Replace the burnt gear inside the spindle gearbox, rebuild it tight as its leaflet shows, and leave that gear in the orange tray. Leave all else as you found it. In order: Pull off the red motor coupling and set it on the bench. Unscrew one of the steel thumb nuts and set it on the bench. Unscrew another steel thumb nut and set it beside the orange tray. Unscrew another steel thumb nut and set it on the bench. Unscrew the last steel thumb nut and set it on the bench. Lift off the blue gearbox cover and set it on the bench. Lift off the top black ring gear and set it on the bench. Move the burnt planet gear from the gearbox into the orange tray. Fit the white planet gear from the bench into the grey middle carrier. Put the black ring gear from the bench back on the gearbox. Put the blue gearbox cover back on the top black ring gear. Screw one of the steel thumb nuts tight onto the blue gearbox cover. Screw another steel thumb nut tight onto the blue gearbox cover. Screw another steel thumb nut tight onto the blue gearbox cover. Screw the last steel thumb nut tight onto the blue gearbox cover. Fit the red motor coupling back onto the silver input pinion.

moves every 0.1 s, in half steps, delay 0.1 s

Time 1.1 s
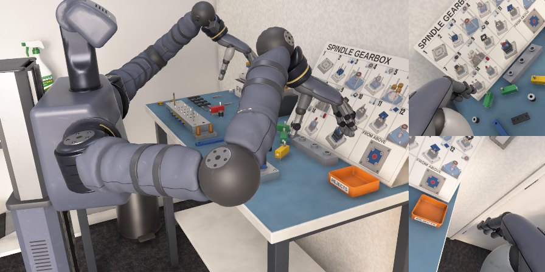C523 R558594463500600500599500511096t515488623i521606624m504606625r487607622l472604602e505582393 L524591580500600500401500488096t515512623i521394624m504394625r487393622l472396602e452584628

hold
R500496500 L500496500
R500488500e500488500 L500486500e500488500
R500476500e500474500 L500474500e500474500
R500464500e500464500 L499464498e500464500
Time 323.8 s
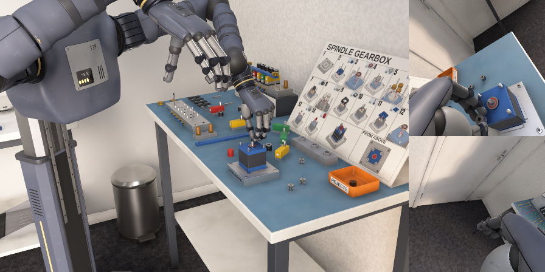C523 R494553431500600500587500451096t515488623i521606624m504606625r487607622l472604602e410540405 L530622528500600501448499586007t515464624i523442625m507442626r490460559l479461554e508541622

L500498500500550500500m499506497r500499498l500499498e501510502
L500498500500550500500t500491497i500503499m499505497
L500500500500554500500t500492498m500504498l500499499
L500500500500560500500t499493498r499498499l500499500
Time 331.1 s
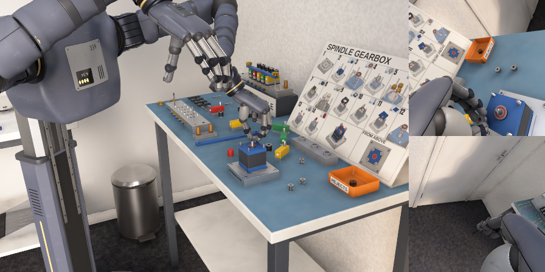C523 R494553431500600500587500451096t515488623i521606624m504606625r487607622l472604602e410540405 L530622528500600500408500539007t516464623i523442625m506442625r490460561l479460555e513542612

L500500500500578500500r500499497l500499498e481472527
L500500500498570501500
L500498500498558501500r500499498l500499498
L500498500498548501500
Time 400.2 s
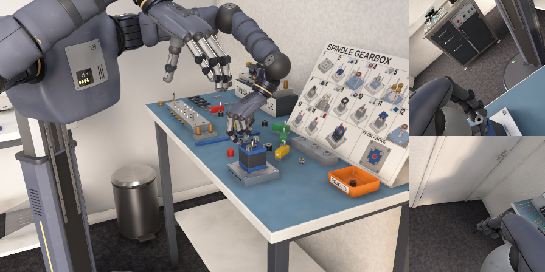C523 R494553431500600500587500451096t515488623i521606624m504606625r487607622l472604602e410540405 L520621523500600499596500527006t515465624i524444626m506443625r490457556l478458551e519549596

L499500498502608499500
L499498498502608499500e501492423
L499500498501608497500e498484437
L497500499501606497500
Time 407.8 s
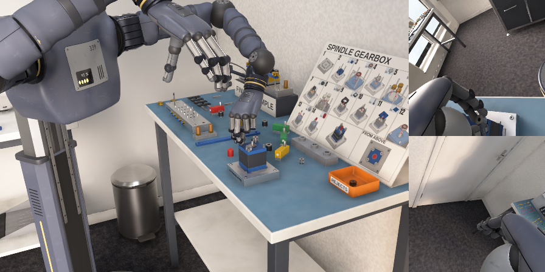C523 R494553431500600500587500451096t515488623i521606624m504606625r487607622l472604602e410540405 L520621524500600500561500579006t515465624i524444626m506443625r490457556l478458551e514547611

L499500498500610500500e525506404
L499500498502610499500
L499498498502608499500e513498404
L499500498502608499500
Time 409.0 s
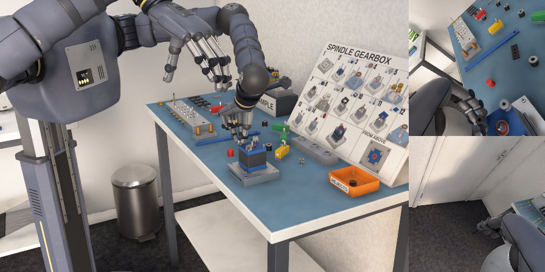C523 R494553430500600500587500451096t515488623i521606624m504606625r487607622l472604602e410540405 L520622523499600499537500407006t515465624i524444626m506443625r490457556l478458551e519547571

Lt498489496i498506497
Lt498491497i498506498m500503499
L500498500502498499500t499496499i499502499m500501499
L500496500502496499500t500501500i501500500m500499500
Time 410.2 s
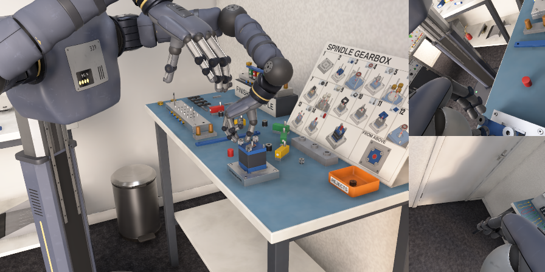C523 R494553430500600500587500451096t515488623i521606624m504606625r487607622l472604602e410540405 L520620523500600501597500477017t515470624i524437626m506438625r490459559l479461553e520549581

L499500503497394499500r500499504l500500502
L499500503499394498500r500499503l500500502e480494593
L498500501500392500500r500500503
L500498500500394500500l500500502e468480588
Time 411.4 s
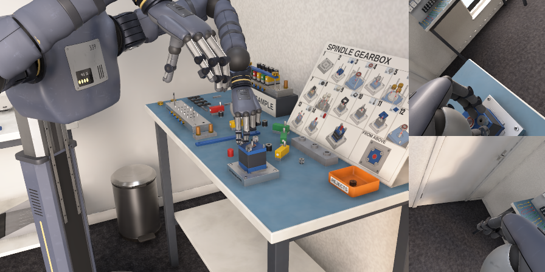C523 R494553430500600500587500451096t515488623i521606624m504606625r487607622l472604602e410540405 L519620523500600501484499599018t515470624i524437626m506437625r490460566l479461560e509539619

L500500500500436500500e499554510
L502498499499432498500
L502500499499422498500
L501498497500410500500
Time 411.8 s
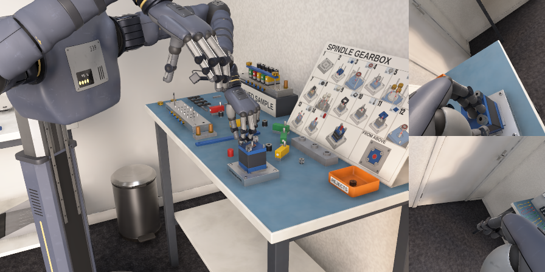C523 R494553431500600500587500451096t515488623i521606624m504606625r487607622l472604602e410541405 L519621524500600501439499579018t515470624i524437626m506437625r490460566l479461560e509548621

L501500497500402500500
L501500497502396499500
L501500497502394499500
L499502498502394499500e528518389
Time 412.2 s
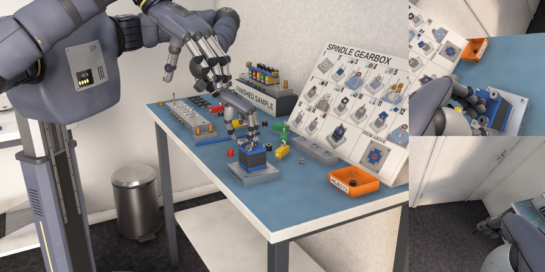C523 R494553430500600500587500451096t515488623i521606624m504606625r487607622l472604602e410540405 L520620523500600499401500516018t515470624i524437626m506437625r490460566l479461560e516553607

L497504499503392501500e521502393
Re500498500 L497504499504392502500e512470393
L500504500505408501500e505456414
L502502499504438500500e500464440
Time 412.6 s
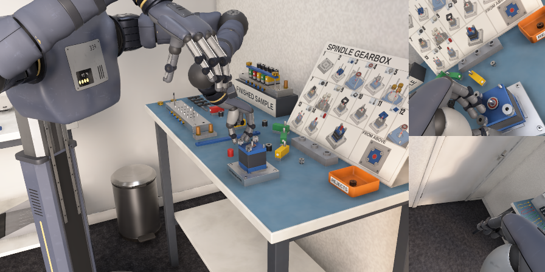C523 R494553430500600500587500451096t515488623i521606624m504606625r487607622l472604602e410540405 L520621523500600499420499440018t515470624i524437626m506437625r490460566l479461560e520553584

L500502500503466501500e499478470
L499500503500486500500
hold
L500500500
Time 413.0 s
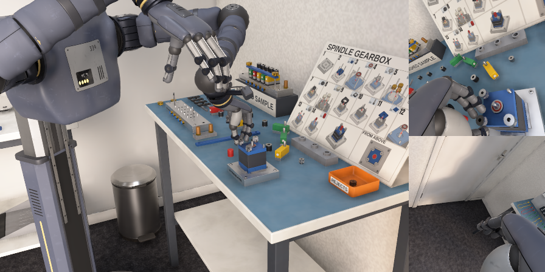C523 R494553430500600500587500451096t515488623i521606624m504606625r487607622l472604602e410540405 L520621523500600500436500423018t515470624i524437626m506437625r490460566l479461560e520548576

L499500498501500502500
hold
L500500500
Lt500495500i500506500m500505500
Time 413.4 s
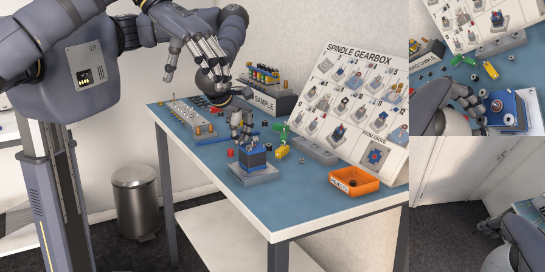C523 R494553430500600500587500451096t515488623i521606624m504606625r487607622l472604602e410540405 L520621523500600500436500423018t515470624i524437626m506437625r490460566l479461560e520548576

L501500502500502500500e500488500
L500500500500510500500t500495500i500506500m500505500e498472497
L500500500500520500500t500500499i500506500m500505500e497474499
L498500501500544500500t500497499i500502499m500501499
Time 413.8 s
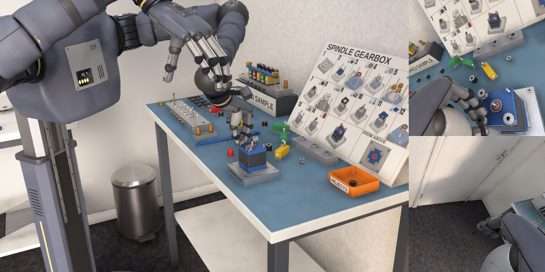C523 R494553430500600500587500451096t515488623i521606624m504606625r487607622l472604602e410540405 L520621523500600500432500427010t515467625i524442626m506442626r490460566l479461560e520545576

L499500503498578501500t501493498i499504498m500502498r500500499l500500499
L499500503498600501500t501488497i498505498m500504498r500500497l500500497
L499500503500606500500t501487496i498506498m500505498
L499500503499608498500i499506498r500500497l501500497e483486602
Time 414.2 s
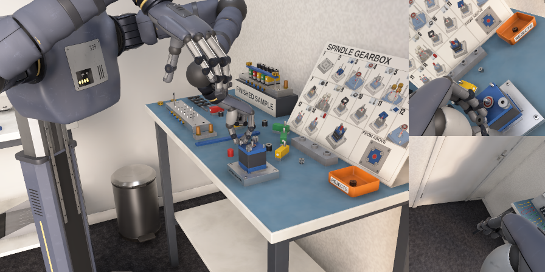C523 R494553430500600500587500451096t515488623i521606624m504606625r487607622l472604602e410540405 L520622523499600500402499480007t516465624i524443626m506443625r490460564l479461558e519541585

L501500502497608499500t499488496r500500497
L501500502498608501500r500500497l501499498
L501498502500606500500t498489497r500500497l500500498
L501500502500596500500
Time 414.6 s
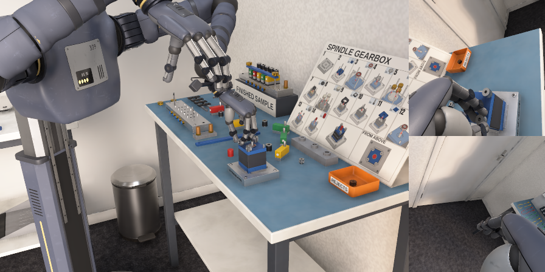C523 R494553431500600500587500451096t515488623i521606624m504606625r487607622l472604602e410540405 L519622523499600501418499558006t517465624i524443626m506443625r490460561l479460555e514540608

L501500502498578501500i498507497r500499497l500500498
L500500500498566501500e488466512
L498500501498560501500
L501498502498552501500r499499499l500499499
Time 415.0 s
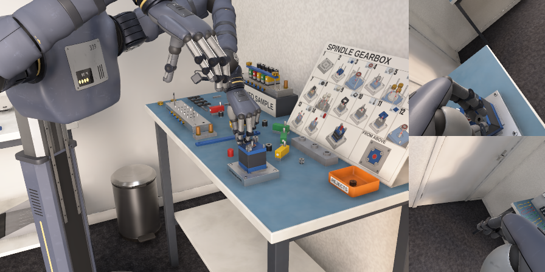C523 R494553430500600500587500451096t515488623i521606624m504606625r487607622l472604602e410540405 L519622523500600501465499594006t515464624i524443625m506442625r490459558l479460553e510536616

L503498501498542501500e500476484
L503498501499538498500
L503500501499538498500i499506498r500499499l500499499e504546519
L502500499500538500500
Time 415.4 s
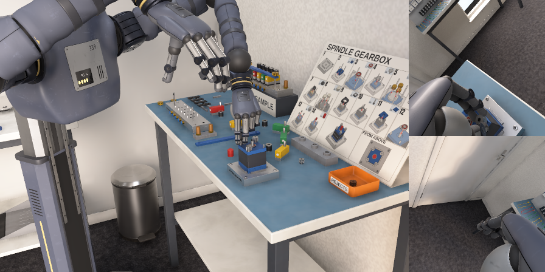C523 R493553430500600500587500451096t515488623i521606624m504606625r487607622l472604602e410540405 L520622523500600500496500600006t515465624i524443625m506443625r490458557l478459552e510531614

L503500501500544500500e505562516
L502500499500562500500e509578507
L502498499500580500500
L503500501500592500500
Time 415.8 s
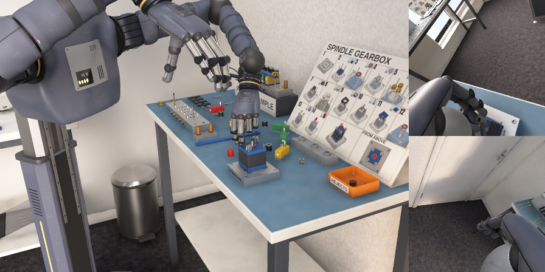C523 R494553431500600500587500451096t515488623i521606624m504606625r487607622l472604602e410540405 L520622524500600501536499593006t516464624i524443625m506443625r490458556l478459551e511544617

L502500499501602502500
L502500499501608502500
L502500499500610500500t498490497r500499499e526506406
L499500498500610500500
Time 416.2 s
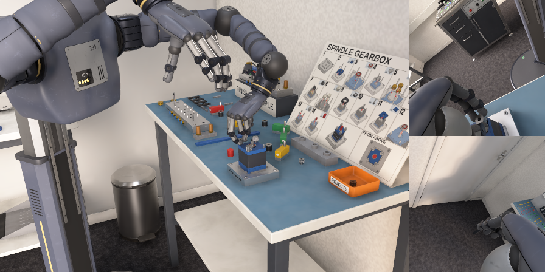C523 R494553430500600500587500451096t515488623i521606624m504606625r487607622l472604602e410540405 L520622523500600500591500541006t516464624i524443625m506443625r490458556l478459551e517552603

L499500498502610499500e514500406
L499500498502608499500e508486410
L499500498502608499500
L500498500503610498500e499488431
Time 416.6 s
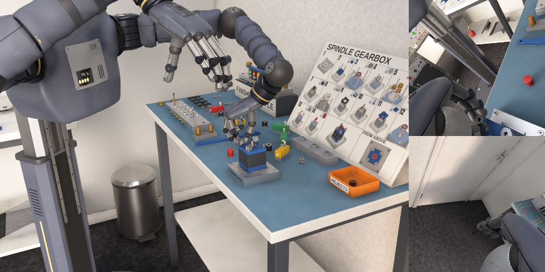C523 R494553431500600500587500451096t515488623i521606624m504606625r487607622l472604602e410540405 L520622523500600499592500461006t515465625i524443625m506443625r490457556l478458551e520551583

L500498500503608498500e496480442
L500500500502588499500
L500498500502558499500
L500498500501532497500
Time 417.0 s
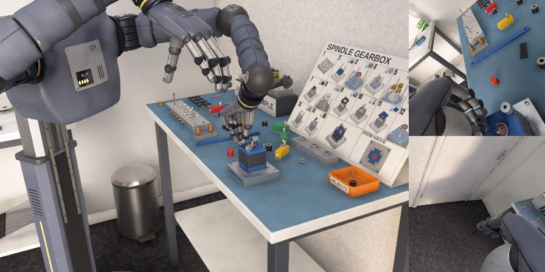C523 R494553430500600500587500451096t515488623i521606624m504606625r487607622l472604602e410540405 L520622523499600499545500411006t515465625i524443625m506443625r490457556l478458551e520548572

hold
hold
L500498500502498499500m500504498
L500496500502494499500t499496498i499503499m500502499
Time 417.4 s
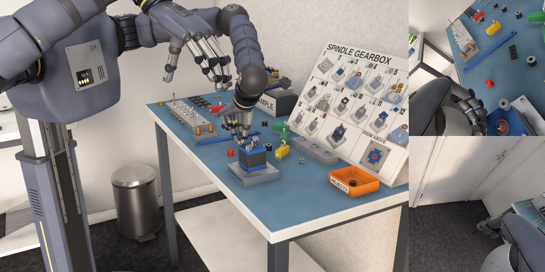C523 R494553430500600500587500451096t515488623i521606624m504606625r487607622l472604602e410540405 L520622523500600500536500407006t515465625i524443625m506443625r490457556l478458551e520547571

L500494500500482500500t500501500i500499500m500499500
L500494500500464500500t500502500i500498500m500499500
L499494503500434500500t500503500i500497500m500498500e502500520
L499496503500408500500t500504500i500496500m500497500
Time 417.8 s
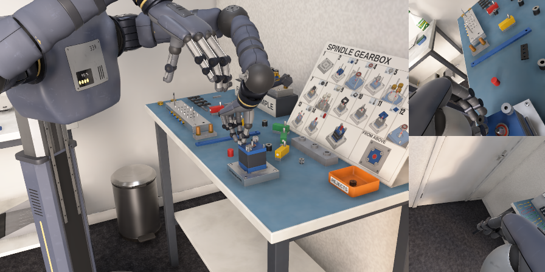C523 R494553430500600500587500451096t515488623i521606624m504606625r487607622l472604602e410540405 L520621523500600500556500417011t515467625i524441626m506441626r490457556l478458551e520548572

L501498502500396500500m500497500
L501500502500394500500r500502502l500501502e500508567
L501500502500392500500t501500500r500501503l500501503
L499500503500392500500r500502507l501503504e490500589
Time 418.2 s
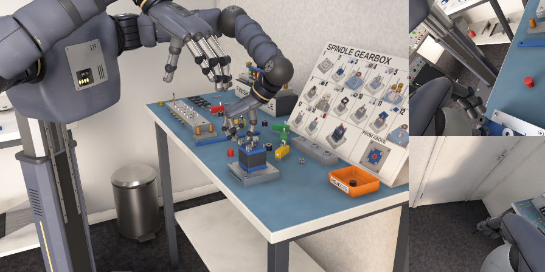C523 R494553430500600500587500451096t515488623i521606624m504606625r487607622l472604602e410540405 L520620523500600500598500481017t515470624i524438626m506438625r490458557l478459552e520550582

L499500503500394500500t500499500i499499500l501501505
L498498501499394498500r500501503e478494596
L498498501499392498500r500500502l500500503
L498500501497394499500r500500502e469486585
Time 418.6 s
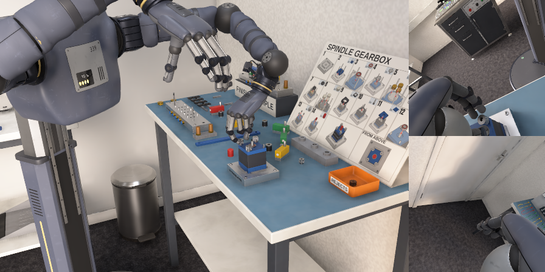C523 R494553430500600500587500451096t515488623i521606624m504606625r487607622l472604602e410541405 L520620523500600501581499559017t515469625i523437626m506438625r490460563l479461557e517549602

L498500501497406499500r500500502l500500502
L498500501499418498500r500500502
L498502501499426498500e480468533
L497500499499436498500
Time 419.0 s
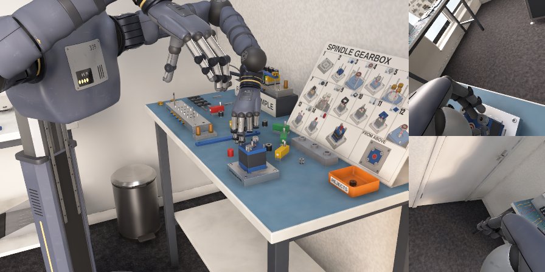C523 R494553431500600500587500451096t515488623i521606624m504606625r487607622l472604602e410540405 L520621524500600501524499597017t515469625i523437626m506438625r490460565l478461559e511546617

L497498499500444500500e490482515
L497498499498446501500e492508514
L497500499498442501500e494526517
L498502501500438500500e496544514
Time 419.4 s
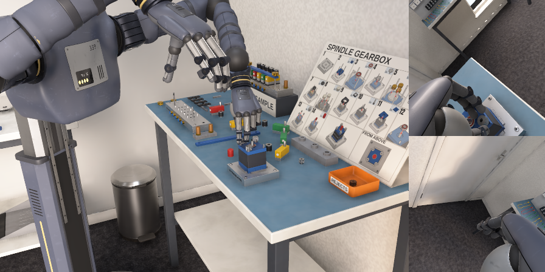C523 R494553430500600500587500451096t515488623i521606624m504606625r487607622l472604602e410540405 L520621524500600500481500598017t515469625i523437626m506438625r490460566l478461560e509542621

L500500500502434499500
L502500499502430499500
L502498496499418498500
L501498497499406498500
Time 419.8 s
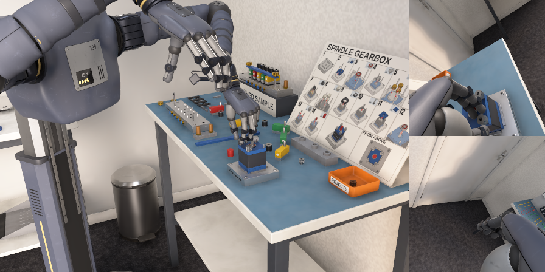C523 R494553431500600500587500451096t515488623i521606624m504606625r487607622l472604602e410540405 L520621524499600501434499575017t515469625i523437626m506438625r490460566l478461560e509549621

L501498497500398500500
L501500497502394499500e541514395
L500502500503394501500
L499502498503394501500e523516389
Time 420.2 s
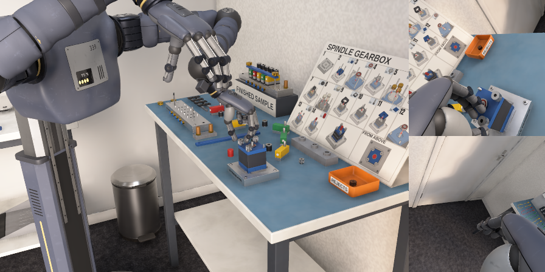C523 R494553431500600500587500451096t515488623i521606624m504606625r487607622l472604602e410540405 L520620523500600499400500508017t515469625i523437626m506438625r490460566l478461560e517553604

L497506499503392501500e518488388
Re500500500 L498504501504396500500e509458397
L500502500504420500500e502456425
L500502500503448501500e499468454
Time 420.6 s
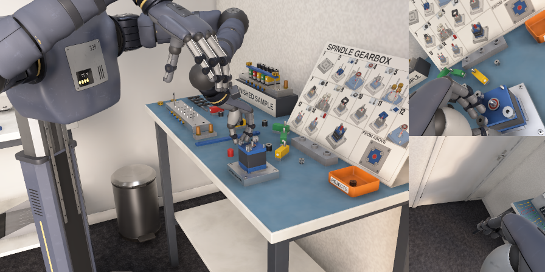C523 R494553430500600500587500451096t515488623i521606624m504606625r487607622l472604602e410540405 L520621523501600499423500436017t515469625i523437626m506438625r490460566l478461560e520551582

L500502500501474502500
hold
L499500503
hold
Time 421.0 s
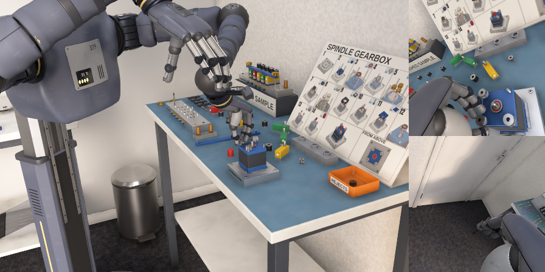C523 R494553431500600500587500451096t515488623i521606624m504606625r487607622l472604602e410540405 L520622523500600500435500424017t515469625i523437626m506438625r490460566l478461560e520547576

Lt500496500i500504500m500504500
Lt500495500i500506500m500505500
L500500500500504500500t500495500i500506500m500505500
L500500500500514500500t500500499i500506500m500505500
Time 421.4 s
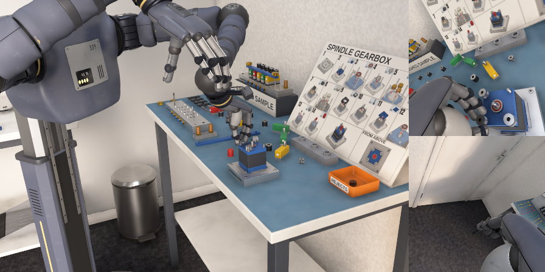C523 R494553430500600500587500451096t515488623i521606624m504606625r487607622l472604602e410540405 L519621523500600500435500424010t515467625i524441626m506441626r490460566l478461560e520547576

L501500502500526500500t500496499i500502499m500502499
L500500500500556500500t501491497i499503498m500503498r500500499l501500499e499482531
L500500500500590500500t501486496i499504498m500504498r500500497l501500497
L498500501500604500500t501486496i499505498m500504498e493474576
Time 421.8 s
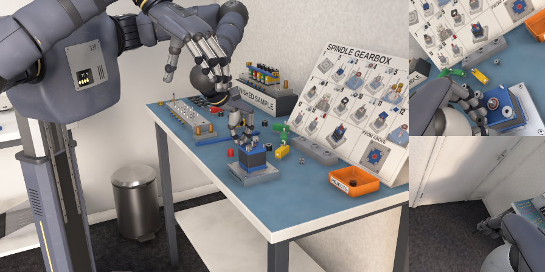C523 R494553430500600500587500451096t515488623i521606624m504606625r487607622l472604602e410540405 L520622523500600500414500450009t515466624i524442625m506442625r490460565l479461559e520545580

L499500503498606501500r500500497l501500497
L501500502498608501500t500488496i499506498m500505497r500500497e479482607
L501500502498608501500l500500498
L501500502498606501500r500500497l500500498e465492602
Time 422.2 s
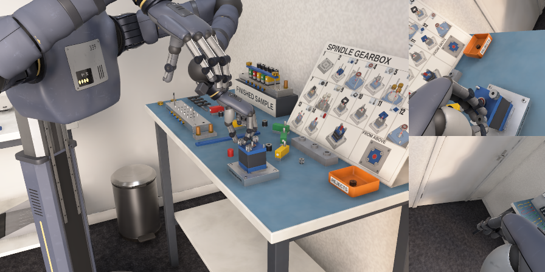C523 R494553431500600500587500451096t515488623i521606624m504606625r487607622l472604602e410540405 L519622523499600501404499529007t515465624i524442625m506442625r490460561l479461555e517541599

L501500502498602501500
L500500500498588501500r500499497l500499498e474480550
L500500500498574501500
L500500500498566501500
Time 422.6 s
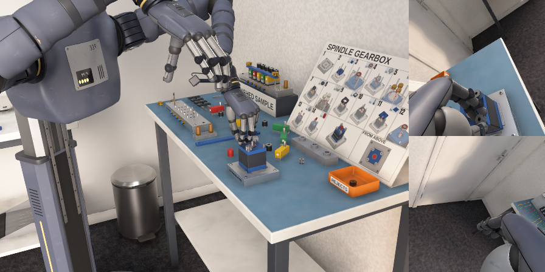C523 R494553431500600500587500451096t515488623i521606624m504606625r487607622l472604602e410540405 L519622524500600501447499585007t514464624i524443625m506442625r491459558l479460553e511538615

L500498500498558501500t502490497r499499499l500499498
L500498500500546500500e500464479
L502498499499538498500e502504499
L502498499499538498500t502489497r500499499l500499500
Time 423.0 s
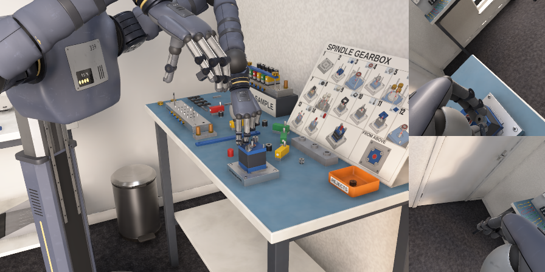C523 R494553430500600500587500451096t515488623i521606624m504606625r487607622l472604602e410540405 L520622524500600501485499599007t515465624i524443625m506442625r490458557l478459551e509529613

L502500499500538500500e504548519
L500500500500540500500
L500500500500554500500e507570512
L502500499500572500500e512578497
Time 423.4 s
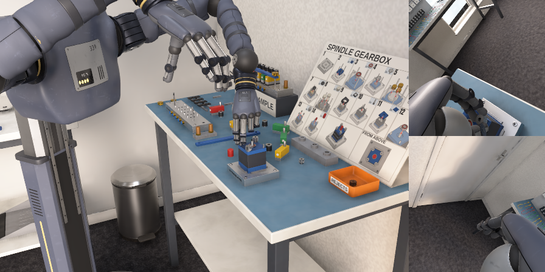C523 R494553431500600500587500451096t515488623i521606624m504606625r487607622l472604602e410540405 L520622524500600501516499599007t515465624i524443625m506443625r490458556l478458551e510538616

L501500502498586501500
L500500500498598501500
L501500497500606500500e531516419
L499500498500608500500
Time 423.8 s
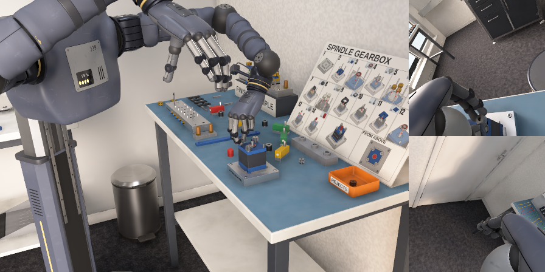C523 R494553430500600500587500451096t515488623i521606624m504606625r487607622l472604602e410540405 L520622524500600500575500567007t515464624i524442626m506442625r490458556l478458551e514551610

L499500498500608500500e524502403
L500500500502610499500
L500500500502610499500e511488403
L500500500502608499500
